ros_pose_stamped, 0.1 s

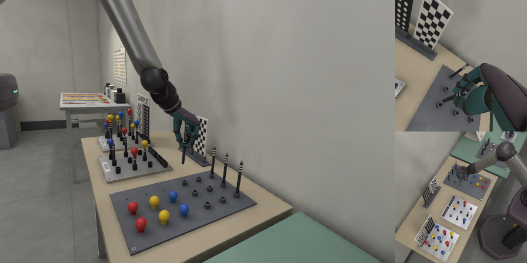R 600 47 979, 0 0 -100, 99 11 0, 3, tips 16 37 124, 24 55 125, 6 55 126, -10 41 63, -21 40 56. Base. Camera 369 -553 1208, 40 87 -27, 91 -40 8
pose: {position: {x: 0.5998, y: 0.0469, z: 0.9792}, orientation: {x: 0.667, y: 0.745, z: 0.000, w: 0.001}}
gripper: {position: 0.0025}
thumb: {thumb_x: 0.0156, thumb_y: 0.0374, thumb_z: 0.1240}
index: {index_x: 0.0241, index_y: 0.0551, index_z: 0.1254}
middle: {middle_x: 0.0064, middle_y: 0.0546, middle_z: 0.1255}
ring: {ring_x: -0.0095, ring_y: 0.0406, ring_z: 0.0626}
little: {little_x: -0.0213, little_y: 0.0400, little_z: 0.0563}
base: {forward: 0.0000, left: 0.0000, turn_left: 0.000}

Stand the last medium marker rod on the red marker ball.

pose: {position: {x: 0.5642, y: 0.1048, z: 0.9854}, orientation: {x: 0.610, y: 0.793, z: 0.000, w: 0.001}}
gripper: {position: 0.0000}
thumb: {thumb_x: 0.0161, thumb_y: 0.0397, thumb_z: 0.1232}
index: {index_x: 0.0232, index_y: 0.0540, index_z: 0.1254}
middle: {middle_x: 0.0063, middle_y: 0.0534, middle_z: 0.1250}
ring: {ring_x: -0.0096, ring_y: 0.0404, ring_z: 0.0629}
little: {little_x: -0.0213, little_y: 0.0400, little_z: 0.0573}
base: {forward: -0.0001, left: -0.0002, turn_left: 0.000}
